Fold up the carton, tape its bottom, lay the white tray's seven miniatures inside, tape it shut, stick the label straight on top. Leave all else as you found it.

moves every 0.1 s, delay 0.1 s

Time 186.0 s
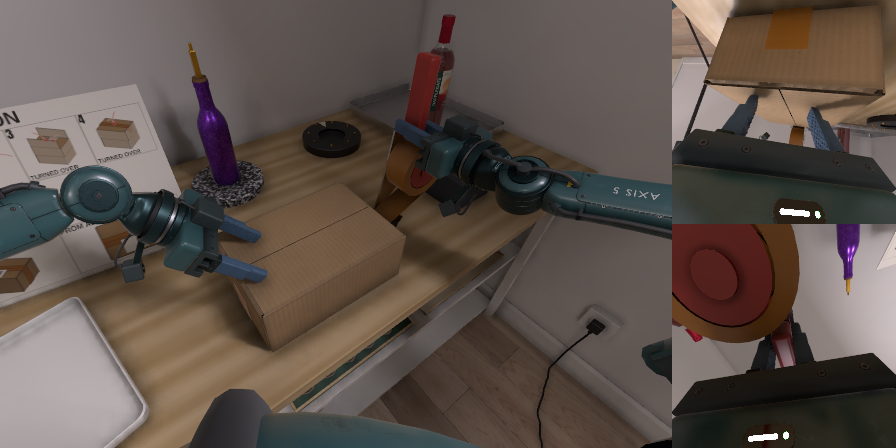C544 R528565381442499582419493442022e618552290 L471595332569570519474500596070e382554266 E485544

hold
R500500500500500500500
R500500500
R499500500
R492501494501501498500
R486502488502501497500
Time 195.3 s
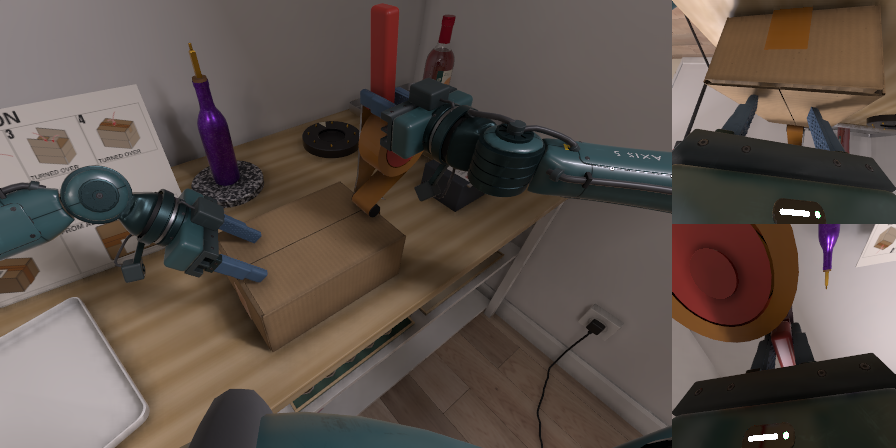C544 R512548369443499582418508443022e614546297 L471595332569570519474500596070e382554267 E485544

hold
hold
hold
L495500503499506504490
L491492506499513508474
L490491508501521510500
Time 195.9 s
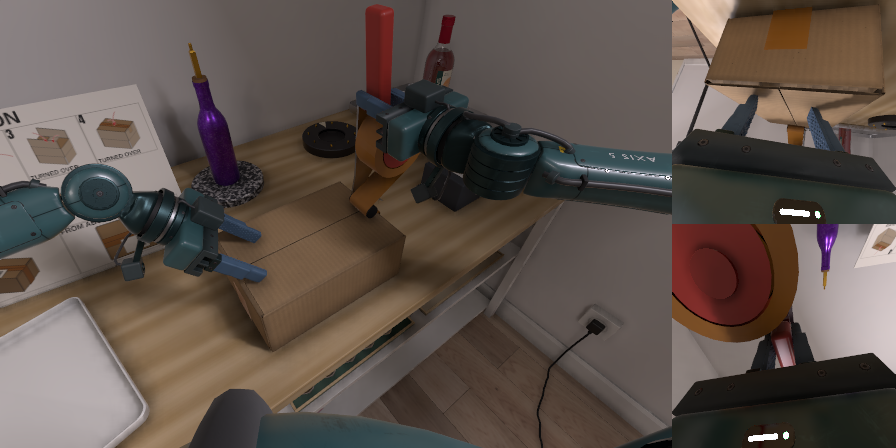C544 R511548368443499582418509444022e613547298 L470595332568571516477500597066e382554267 E485544

L491496507504526512470
L490499508505528513500
L489500509505529513471e523486523
L489500509505529513500e524484522
L489501508506528513479
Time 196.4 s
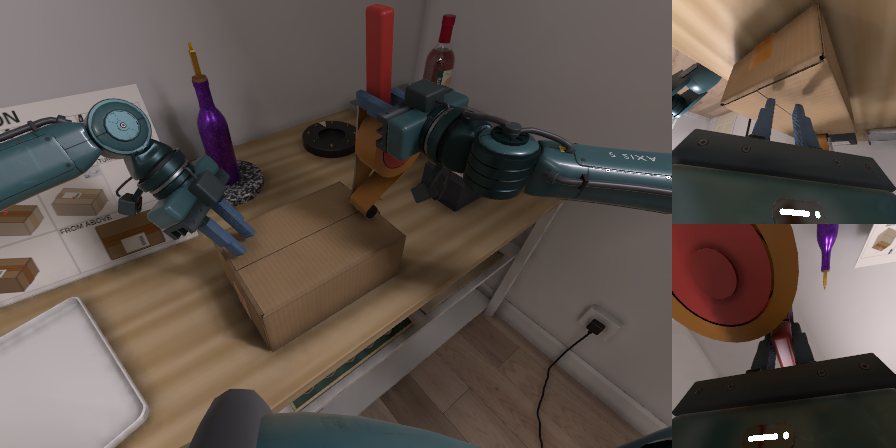C545 R511548368443499582418509444022e613547298 L465593336553585492525493597021e393548279 E485544

L488500509506528513500
L488500510505529514500
L488500511505529514500
L489501510505527512500
L492505506503516507500
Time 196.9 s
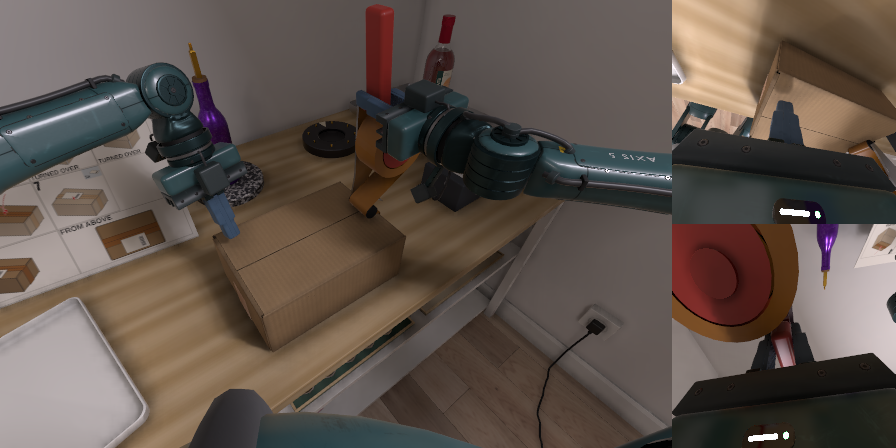C545 R511548368443499582418509444022e613547298 L459593340525595481569496572000e406542288 E485544

L497510502e503499502
Re501496500 L500513501
L501512501501500500500
L500508500
hold
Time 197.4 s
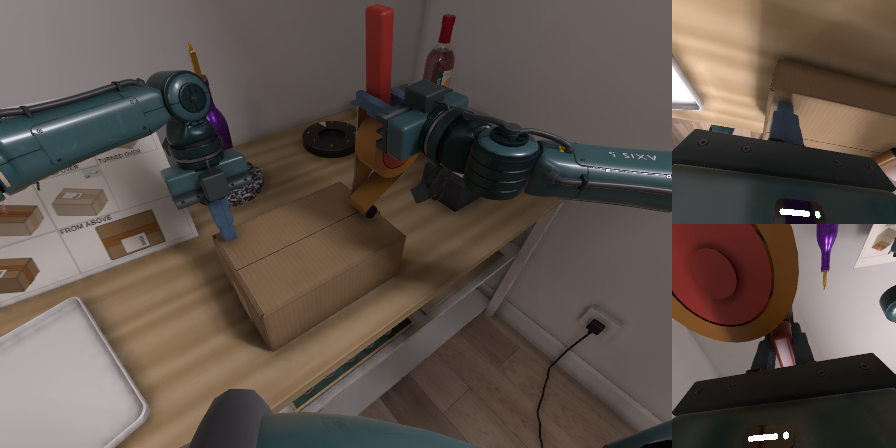C544 R510548368443499582418509443022e613546298 L457597343513597482582500557000e409541290 E485544

hold
R488505493502500495500
R476505484505499491500
R471505481506499490500
R471506481506499490500
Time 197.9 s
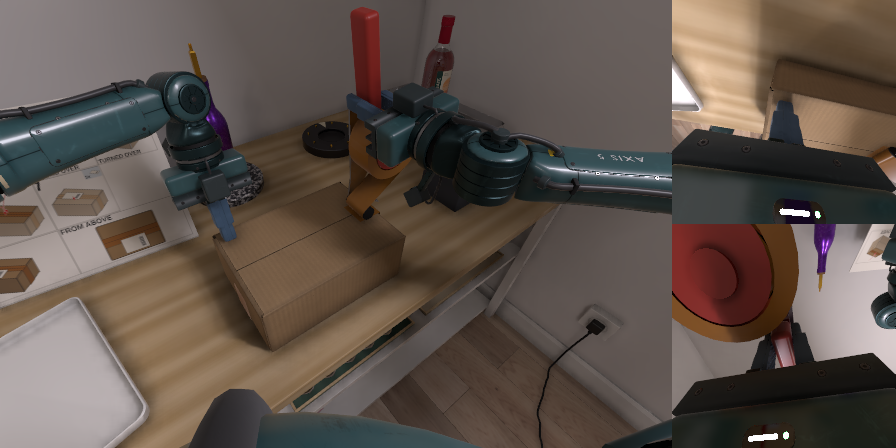C544 R506548365443499582419517444022e610546302 L457597343513598482582500557000e409541290 E485544

R471506481506499490500
R471506481506499490500e475499521
R471508481506500489500
R472510482506500489500
R472512482507499489500
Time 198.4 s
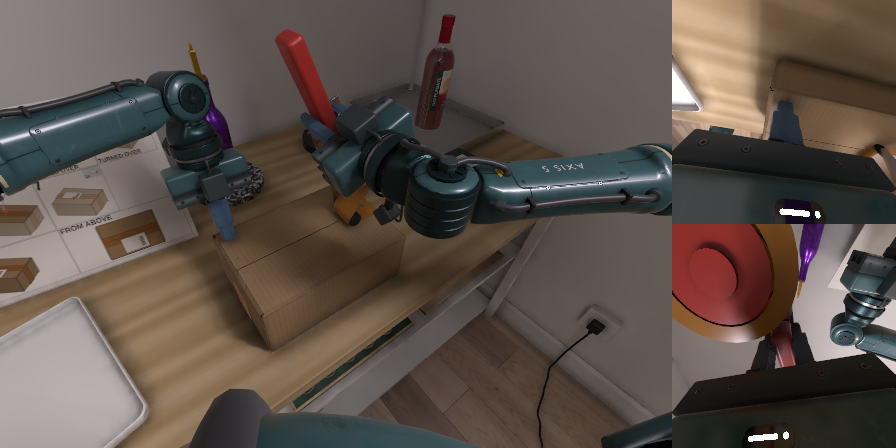C544 R490549354443499582425540448022e597547313 L457597343513598482582500557000e409541290 E485544

R473513482507499489500
R473513482506500489500e464503516
R472514482506500489500e461502515
R473515482507500489500e463503513
R475517483507499489500e463504509
